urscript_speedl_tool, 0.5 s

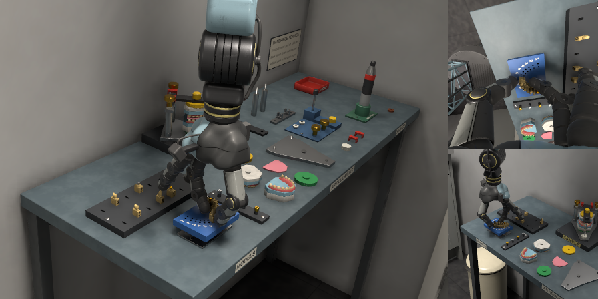R 28 529 815, 0 100 0, -65 0 76, 22, tips 0 -24 176, 30 111 168, 0 22 178, -30 109 169. Camera 589, 4 45 89, 100 -9 0

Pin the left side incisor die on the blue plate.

speedl(in_tool([0.001, 0.002, -0.038, 0.00, 0.00, 0.00]), a=5)
rq_move(216)
set_thumb([0.000, 0.002, 0.000])
set_index([0.000, 0.012, -0.010])
set_middle([0.000, 0.000, 0.000])
set_ring([0.000, 0.021, -0.017])
